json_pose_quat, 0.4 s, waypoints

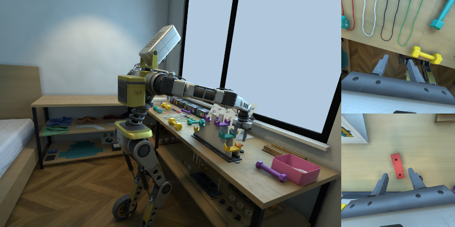R 531 -384 63, 0 0 -100, 2 -100 0, 55. L 420 270 211, 0 0 -100, -14 -99 0, 52. Base. Camera -482 -937 471, 59 77 -25, 80 -59 8
{"right": {"position": [0.531, -0.384, 0.063], "rotation": [0.002, -1.000, -0.012, 0.000], "gripper": 0.055}, "left": {"position": [0.420, 0.270, 0.211], "rotation": [0.001, 0.998, -0.069, 0.000], "gripper": 0.052}, "base": [0.000, 0.000, 0.000]}

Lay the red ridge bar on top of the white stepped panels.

{"right": {"position": [0.530, -0.383, 0.013], "rotation": [-0.002, -1.000, -0.012, 0.001]}}
